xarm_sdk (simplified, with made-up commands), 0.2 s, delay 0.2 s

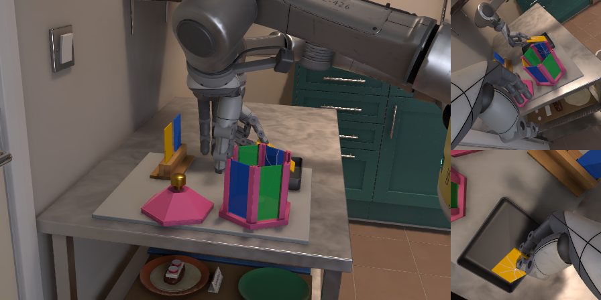R 548 42 83, -78 -9 -62, 61 8 -79, 0, tips 17 43 134, 24 57 136, 8 56 135, -11 47 60. L 513 488 212, 0 1 -100, -26 97 0, 42, tips 14 -22 134, 25 -80 135, 6 -80 135, -11 -80 131. Base. Camera 321 1158 477, 25 -90 -34, -96 -28 4
right.set_servo_cartesian([548.0, 41.7, 83.1, -128.0, -0.1, 96.9])
right.set_gripper_position(0)
right.move_thumb(17.4, 43.2, 133.8)
right.move_index(24.4, 56.9, 135.9)
right.move_middle(7.6, 56.2, 134.8)
right.move_ring(-11.0, 47.0, 60.2)
left.set_servo_cartesian([513.4, 487.9, 212.1, 179.7, 0.2, -164.8])
left.set_gripper_position(344)
left.move_thumb(13.8, -21.6, 133.9)
left.move_index(25.1, -79.8, 135.4)
left.move_middle(6.2, -79.8, 135.4)
left.move_ring(-11.1, -80.4, 131.3)
base.move(0.0, 0.0, 0.0)

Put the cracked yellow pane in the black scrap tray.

right.set_servo_cartesian([548.3, 40.7, 77.2, -128.0, -0.1, 96.9])
right.move_thumb(17.3, 42.2, 133.8)
right.move_index(24.1, 57.5, 136.1)
right.move_middle(7.9, 56.9, 134.9)
right.move_ring(-11.0, 46.4, 60.3)
left.set_servo_cartesian([513.1, 488.0, 212.2, 179.7, 0.2, -164.8])
left.set_gripper_position(345)
left.move_thumb(13.8, -21.7, 133.9)
left.move_index(24.8, -80.4, 135.9)
